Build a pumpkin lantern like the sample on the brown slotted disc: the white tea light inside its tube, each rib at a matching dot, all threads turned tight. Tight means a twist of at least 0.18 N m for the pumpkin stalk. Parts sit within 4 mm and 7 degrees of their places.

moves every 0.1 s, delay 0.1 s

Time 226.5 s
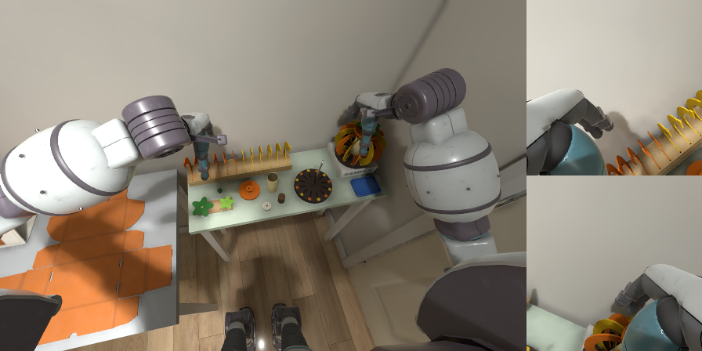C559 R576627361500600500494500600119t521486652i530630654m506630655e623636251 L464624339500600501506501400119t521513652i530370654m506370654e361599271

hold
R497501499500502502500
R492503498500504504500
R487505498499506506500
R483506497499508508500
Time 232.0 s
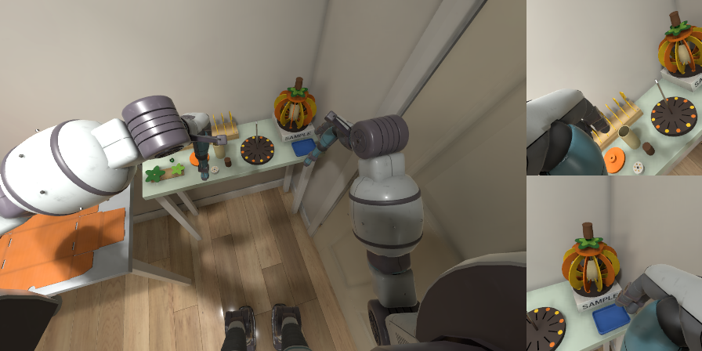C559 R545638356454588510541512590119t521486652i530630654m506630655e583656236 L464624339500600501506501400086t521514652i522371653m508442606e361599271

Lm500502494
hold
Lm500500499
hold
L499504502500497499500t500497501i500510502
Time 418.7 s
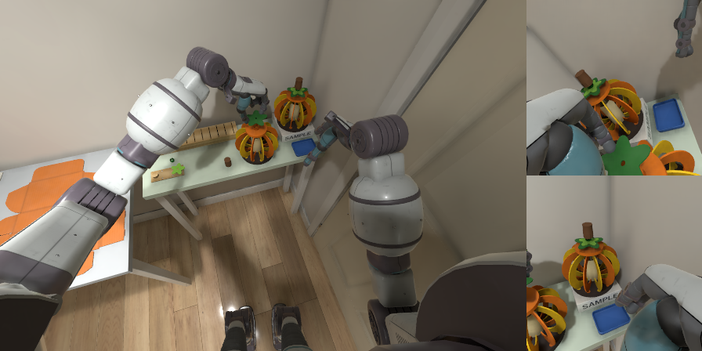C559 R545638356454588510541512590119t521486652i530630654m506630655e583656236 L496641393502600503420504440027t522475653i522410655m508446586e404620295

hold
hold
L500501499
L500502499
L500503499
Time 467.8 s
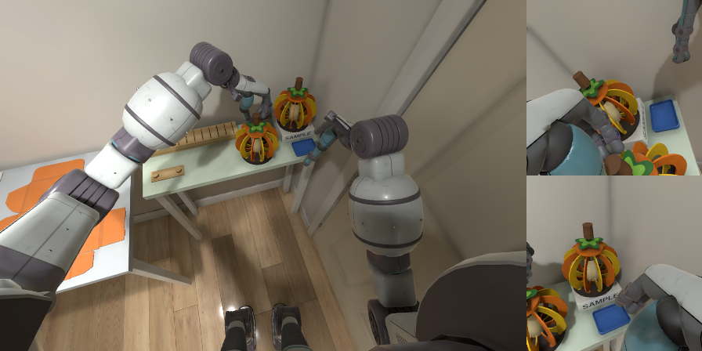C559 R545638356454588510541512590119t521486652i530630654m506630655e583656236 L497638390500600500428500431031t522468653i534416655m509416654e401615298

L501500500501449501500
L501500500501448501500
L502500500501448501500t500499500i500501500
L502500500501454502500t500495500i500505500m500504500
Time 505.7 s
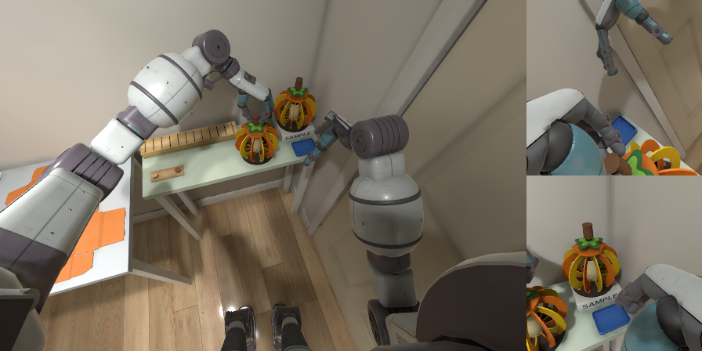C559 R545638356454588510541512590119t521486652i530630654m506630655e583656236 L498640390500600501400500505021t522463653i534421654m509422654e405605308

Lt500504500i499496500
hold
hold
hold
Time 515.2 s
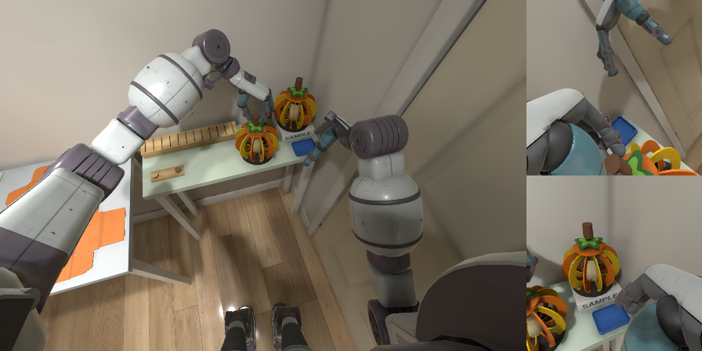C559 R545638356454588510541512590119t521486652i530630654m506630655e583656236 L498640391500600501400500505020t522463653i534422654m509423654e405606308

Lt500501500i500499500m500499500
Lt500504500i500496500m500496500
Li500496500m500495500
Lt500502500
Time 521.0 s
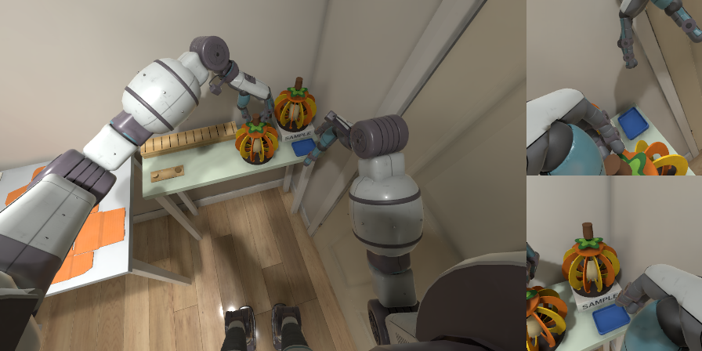C559 R546638356454588510541512590119t521486652i530630654m506630655e583656236 L498639390499600500406499466030t522467653i534417654m509417654e400611301

L500501499501450500500
L501499500501450500500e514525484
L501500500501450501500
L502501500501449501500
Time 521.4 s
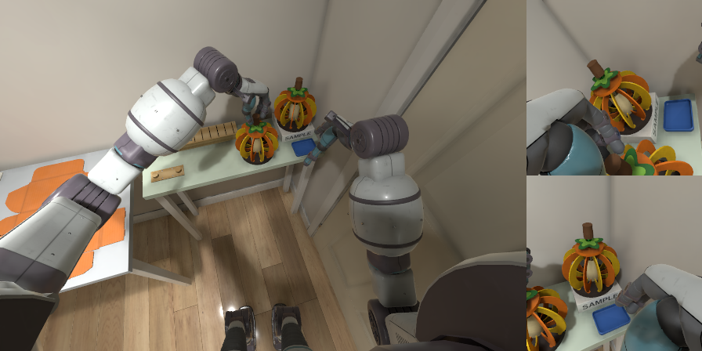C559 R546638356454588510541512590119t521486652i530630654m506630655e583656236 L497639390500600499444499417030t522467653i534417654m509417654e402619295

L501500500501448501500
L501500500501452502500t500496500i499503500m500503500
L501500500501460502500t500494500i499505500m500505500
L501500500501473502500m500505500
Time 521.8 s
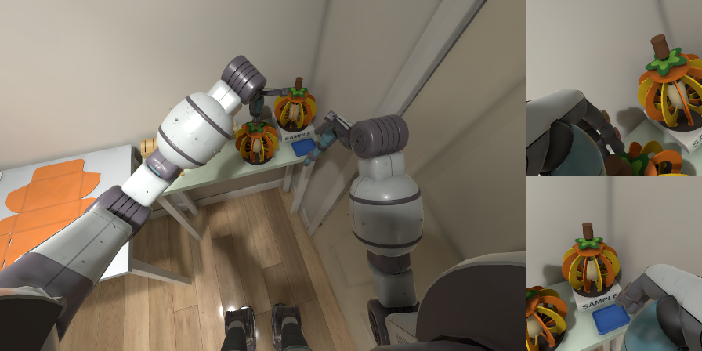C559 R545638356454588510541512590119t521486652i530630654m506630655e583656236 L498639390501600499512499401029t522467653i534417654m509417655e418628294

L500500499500487502500t500495500i500505500m500505500
Lt500501500i500505500m500502500
Lt500497499i500501500m500502499
Lt500489497i499504499m500504498
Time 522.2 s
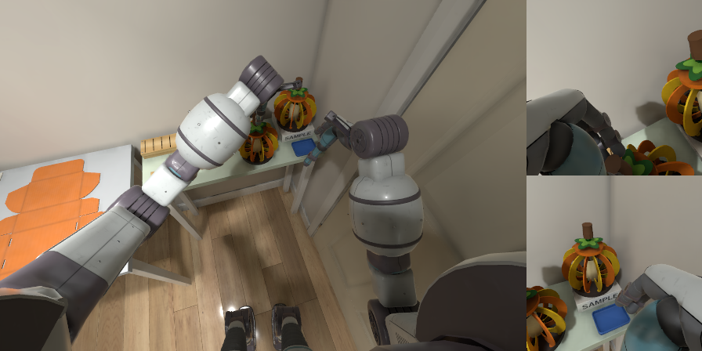C559 R545638356454588510541512590119t521486652i530630654m506630655e583656236 L498639390500600500536500407020t522463654i534422655m509422655e426629295

Lt501482495i499506498m500507497
L500502500500502500500t501486496i499506498m500505498
L500504500500506500500i499507498m500506498
L499505500500512500500t501486496
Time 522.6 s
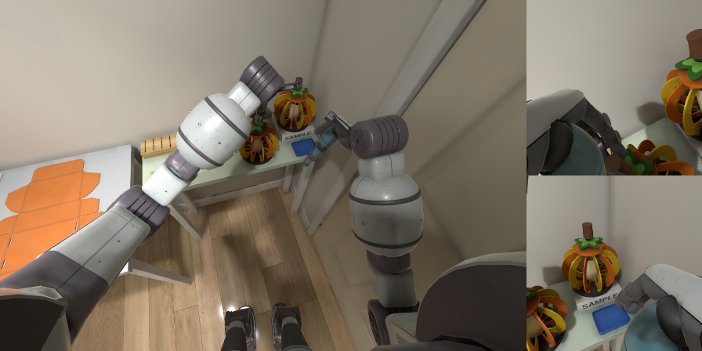C559 R545638356454588510541512590119t521486652i530630654m506630655e583656236 L498639390500600500535500406018t522461653i534422655m509423654e426629295

L499505500500518500500t501485496i499508498m499507498e478496497
L499505500500519500500t500483495i499509497m499508497e477495497
L499505501499516500500t499481494
L500505501499513499500i498510497
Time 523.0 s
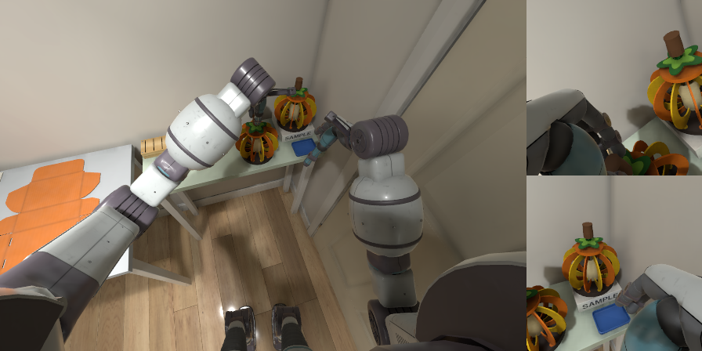C559 R546638356454588510541512590119t521486652i530630654m506630655e583656236 L498639390499600501514501401017t524461653i534422655m508424654e419628294

L500504501499511499500
L500504500500511500500
L500504501500511500500
L500504501500511499500
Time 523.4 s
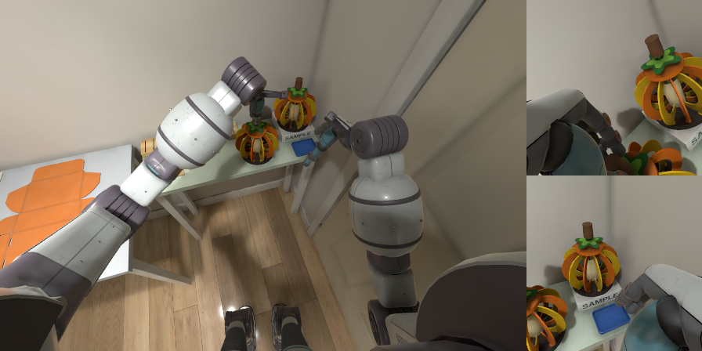C559 R545638356454588510541512590119t521486652i530630654m506630655e583656236 L498640390499600501498501400016t524460653i534423655m508424653e415626294

L500504500499511499500t497482494m501506498
L500504500499511500500
L500501501500499500500
hold
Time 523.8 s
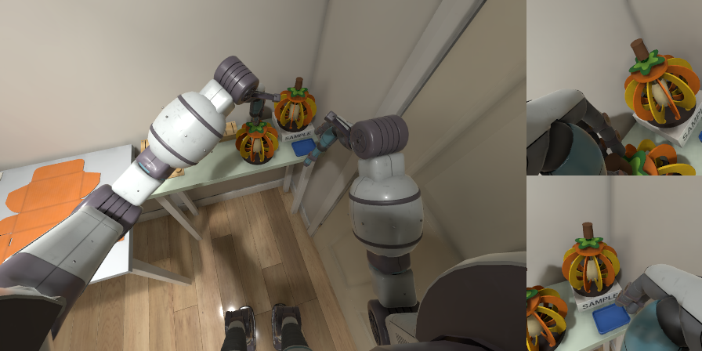C559 R546638356454588510541512590119t521486652i530630654m506630655e583656236 L498640390499600500483500402016t524460653i534422655m508424653e411625293

hold
L501501500
hold
R500501500 Lt497485495i499509497m500506498
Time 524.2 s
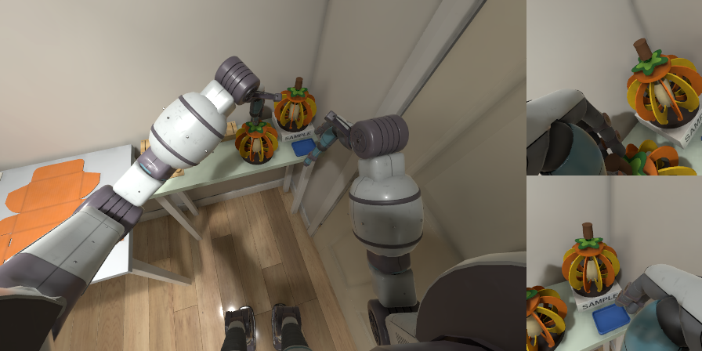C559 R546638356454588510541512590119t521486652i530630654m506630655e583656236 L497639390499600501487501401017t523460653i534423655m509424654e412626293

Lt499494498i499504499m500502499
Lt500501500i500499500m500499500
hold
Li500499500
Lt500501500i500499500m500499500
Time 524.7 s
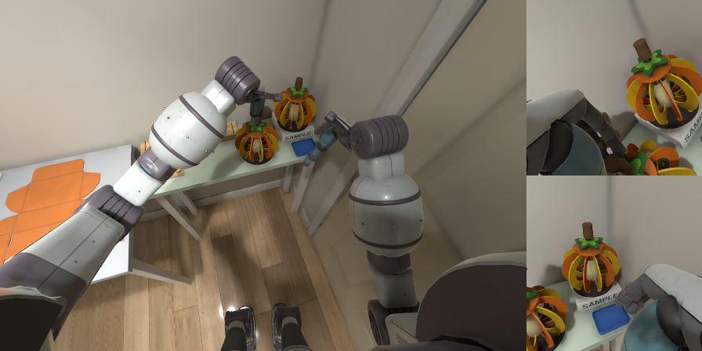C559 R546638356454588510541512590119t521486652i530630654m506630655e583656236 L498640390499600501487501401021t523463653i534421655m508422654e412626293

Lt500502500i500497500m500498500
Lt500505500i499494500m500495500
Lt499505500i499495500m500494500
Li500498500m500496500
L500500500500499500500t499501500m500499500
L500499500500489500500
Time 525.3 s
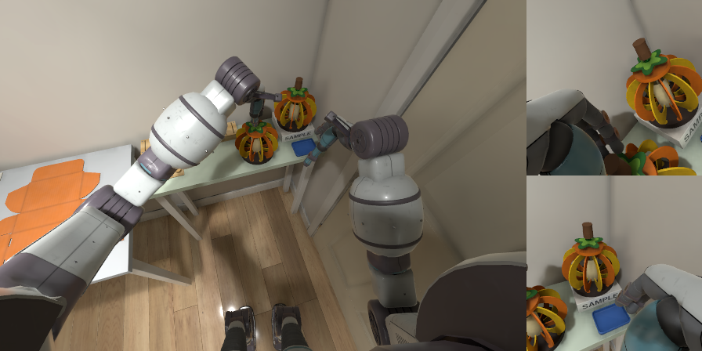C559 R545638356454588510541512590119t521486652i530630654m506630655e583656236 L498640390499600501487501401031t522468653i533416655m509416654e412626293

L500499501500477500500t499499500i500502500
L501499501500471500500t500495500i500505500m501503500
L502499500500472500500i500506500m501504500
L501500500500481501500t500496500i500506500
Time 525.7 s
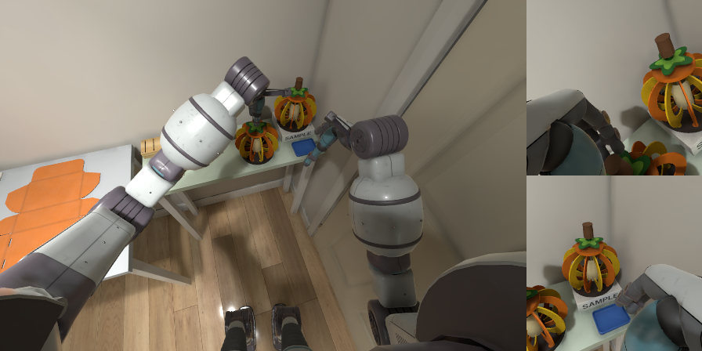C559 R546638356454588510541512590119t521486652i530630654m506630655e583656236 L498639390500600500514500401029t521466653i534418655m509417654e420628293

Lt500496500i500506499m500504500
Li500506499m500504500
Lt500501500i500501500m500504500
Lt500493498i499504499m499502499
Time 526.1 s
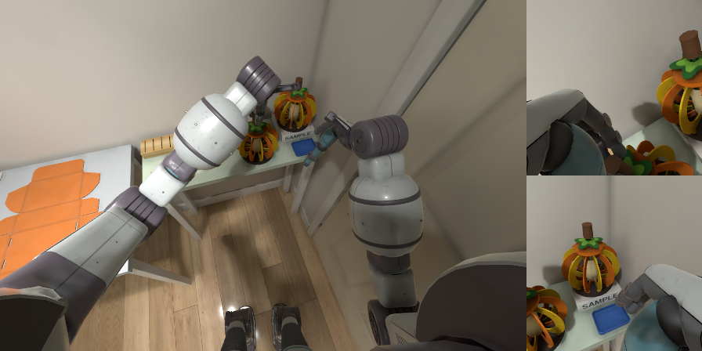C559 R545638356454588510541512590119t521486652i530630654m506630655e583656235 L498639390500600500530500405020t522463653i534424655m509421654e425629294

L500502499t501482495i498508497m499506497
L500505500t502473491i497513495m499510495e497499500
L499506500500505500500t502477492i498512496m500509496
L499506500499511500500t503475491i498513496m500510496
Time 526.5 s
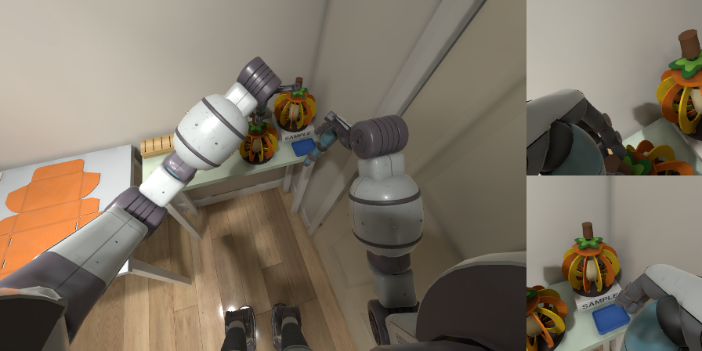C559 R545638356454588510541512590119t521486652i530630654m506630655e583656236 L498640390500600501530501405017t521461653i534425654m509422654e425629294

L499506500499514500500
L499505500500515499500t501477492
L499505501500516499500
L499505501499515500500
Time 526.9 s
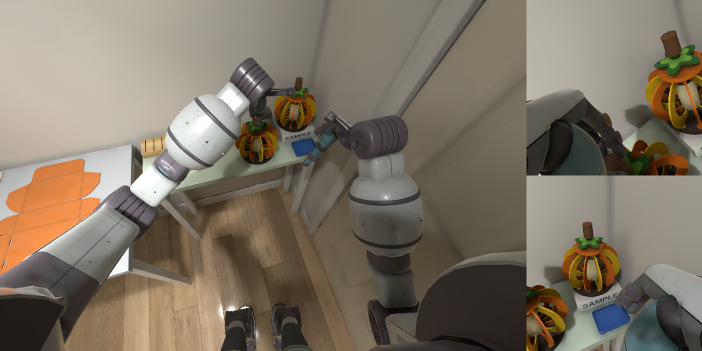C559 R546638356454588510541512590119t521486652i530630654m506630655e583656236 L498640390500600501513501401016t524460652i535424655m509423653e419628294

L499505501499511500500
hold
hold
L500505501500506500500
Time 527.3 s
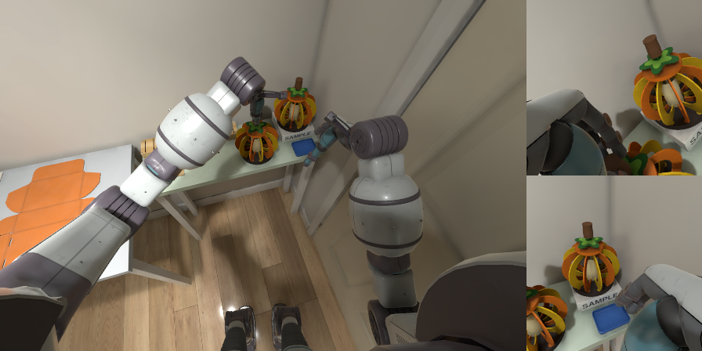C559 R546638356454588510541512590119t521486652i530630654m506630655e583656236 L498640390500600500498500400016t524460652i535424655m509423653e415627293

L500505501500511500500
L499505501500514500500
L499505501499514500500t498477492
L500505501499509500500
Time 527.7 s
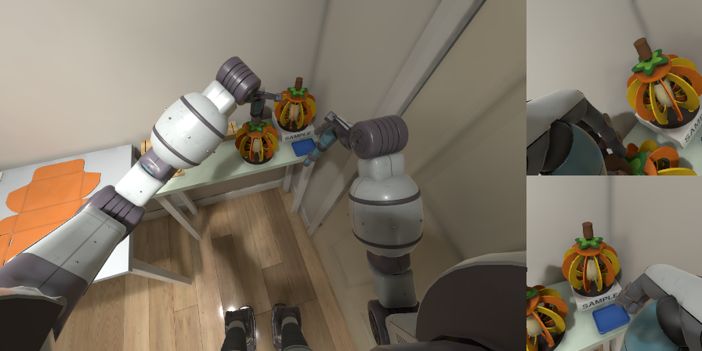C559 R546638356454588510541512590119t521486652i530630654m506630655e583656236 L498640390499600501486501401016t524460652i535424655m509423653e412626293

hold
L500505500500501499500
hold
hold
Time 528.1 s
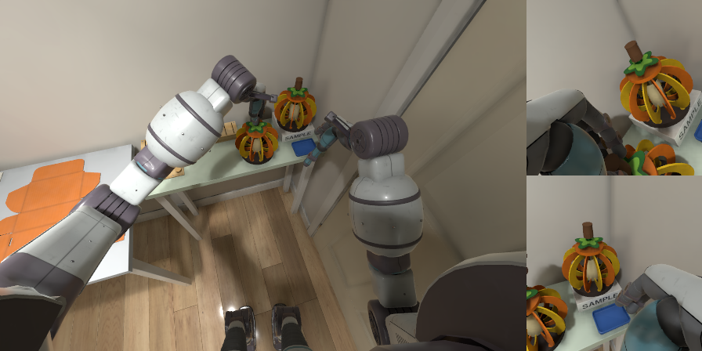C559 R546638356454588510541512590119t521486652i530630654m506630655e583656236 L498640390500600501479500402016t524460652i535424655m509423653e410625293

L500505501499507500500e492496501
L500505501500511500500
L500505501500509500500t496477492i497514495m500509497
hold
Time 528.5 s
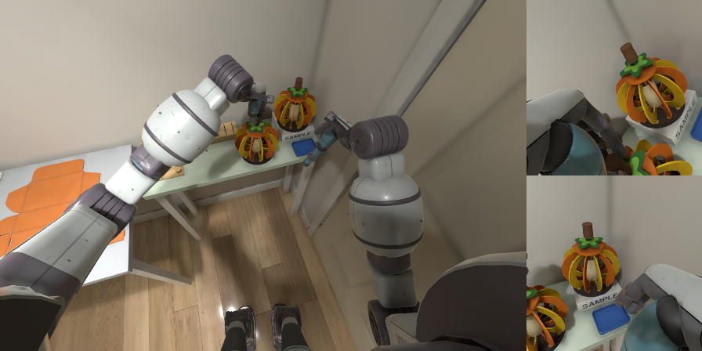C559 R545638356454588510541512590119t521486652i530630654m506630655e583656236 L498640390500600501471501404016t524460652i535424655m509423653e408623293

hold
L500501501500500500500
hold
hold
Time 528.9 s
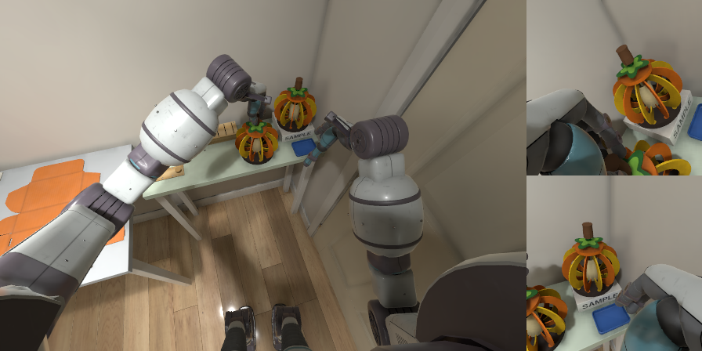C559 R545638356454588510541512590119t521486652i530630654m506630655e583656236 L498639390500600501469501405016t524460652i534424655m509423653e407623293

hold
hold
L500500500500500500500
hold
hold
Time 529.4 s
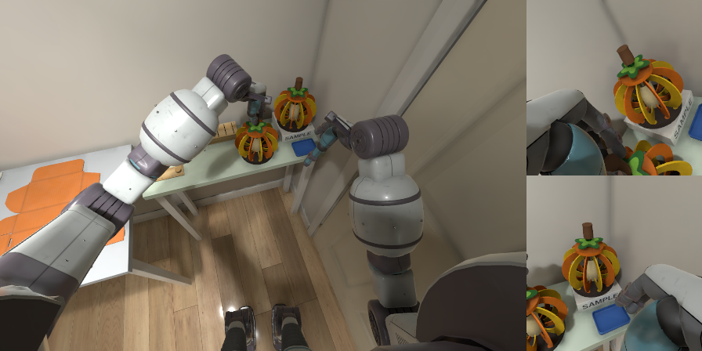C559 R546638356454588510541511590119t521486652i530630654m506630655e583656236 L498639390500600501469501405016t523460652i534424655m509423654e407623293

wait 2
Lt498487496i498508497m500505498
Lt500499500i500501500m500501500
Lt500501500i500499500m500499500
hold
Lt500500499i500499500m500499500
Lt500501500i500499500
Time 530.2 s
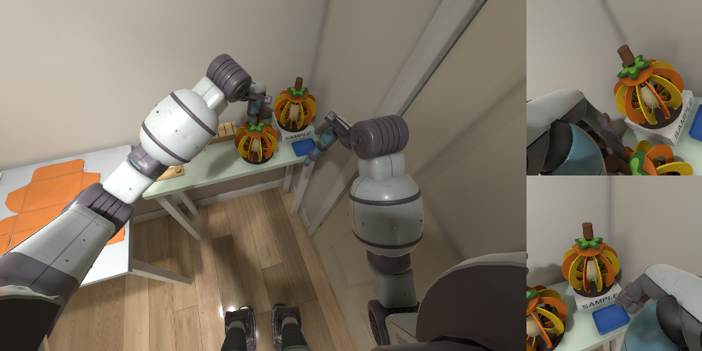C559 R546638356454588510541512590119t521486652i530630654m506630655e583656235 L498639390500600501469501405020t523462653i535423655m509420654e407623293

Lt500504500i500495500m500496500
Lt499506501i499492500m500494500
Lt499505500i499494500
Lt499502500i499498500m500498500
L500501500499495500500m500501500
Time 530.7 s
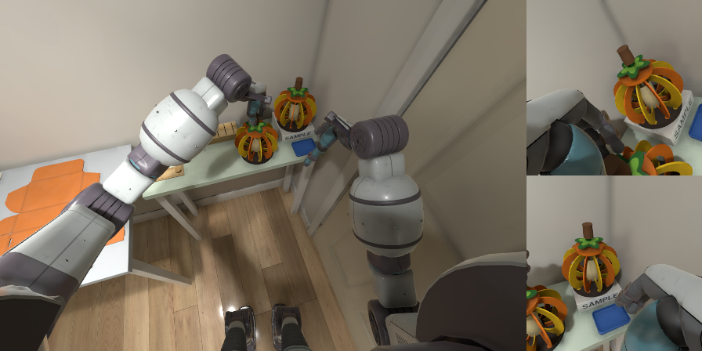C559 R546638356454588510541512590119t521486652i530630654m506630655e583656235 L498639390500600501469501405032t522468653i534416655m509415654e407623293

L500502500499483500500
L501503500499473500500t499497500i500504499m500502500
L502502500500471501500t499496501i500506500m500504501
L501500500500477501500t500496500m500504500
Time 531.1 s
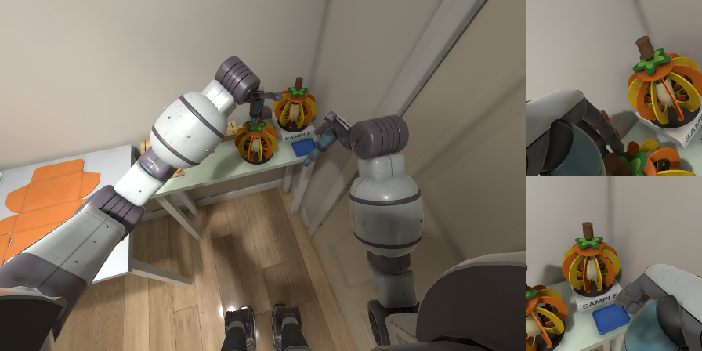C559 R546638355454588510541512590119t521486652i530630654m506630655e583656235 L498640390501600499495499400028t521466653i533418654m509417654e413626293

L501499500500488501500t500496500i500504500m500505500
Lt500495500i500506500m500506500
Li500501500m500501500
Lt500498499i500502499m500502499
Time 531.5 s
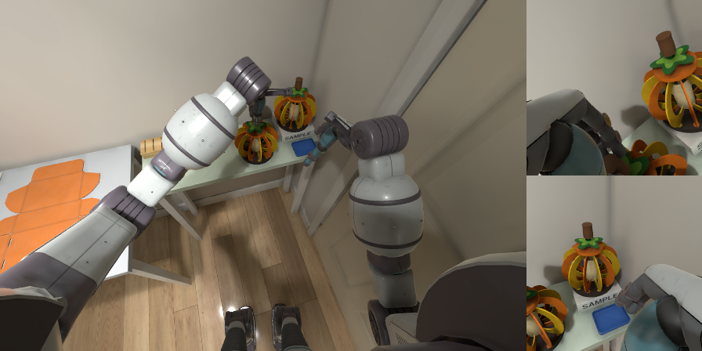C559 R546638355454588510541512590119t521486652i530630654m506630655e583656235 L498640390500600500510500401020t521462654i534423655m509421655e419628293

Lt501487496i499506498m500506497
Lt502479493i498512496m499512495
L499502500t502483495i498509497m499510496
L499504500t502483495i498509497m499510496
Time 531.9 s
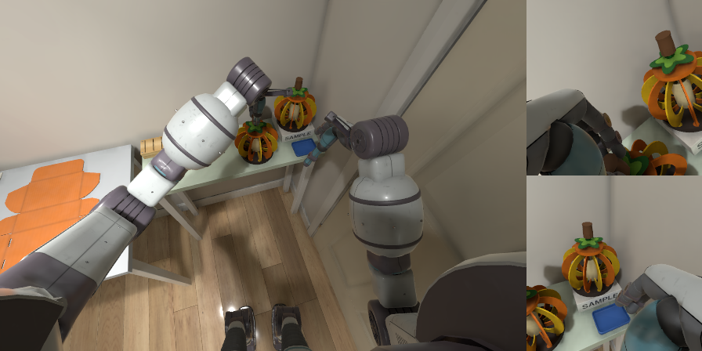C559 R545638355454588510541512590119t521486652i530630654m506630655e583656235 L498640390500600500510500401017t522460653i534424654m509421654e419628293

L499505500500502500500t502482494i498510497m500510496
L499506500500508500500t502479493i498511497m500511496
L499507500500513500500t502477492i498512496m500513495
L499506500500515500500t502476492i498513496
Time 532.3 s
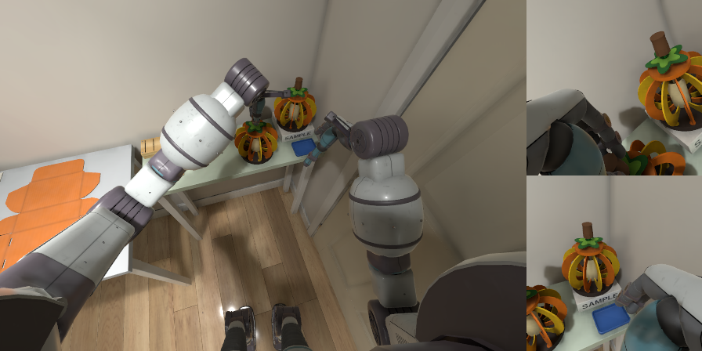C559 R545638356454588510541512590119t521486652i530630654m506630655e583656236 L498641391499600500503500400016t522460653i533424654m509422654e417628294

L499506500499516500500e483494499
L500506500499516500500e483494499
L500506500499513499500e486496498
Lt497476491
